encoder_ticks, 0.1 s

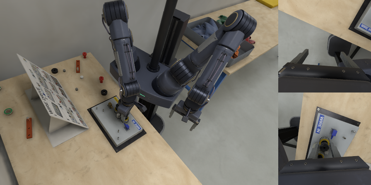R joints -42 51 -1 103 -22 42 -34, 360 71 939, 0 0 -100, 100 8 0, 38. L joints -10 -5 -35 138 -32 42 -2, 241 331 994, 0 0 -100, 0 -100 0, 110. Torso joints 583. Base. Camera 835 332 1791, -59 -26 -77, -56 82 15
1567,2626,2040,3221,1799,2525,1657,38,1934,1988,1647,3614,1680,2531,2025,110,583,0,0,2048

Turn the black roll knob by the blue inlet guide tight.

1630,2631,2124,3220,1707,2548,1396,38,1934,1988,1647,3614,1680,2532,2026,110,583,0,0,2048
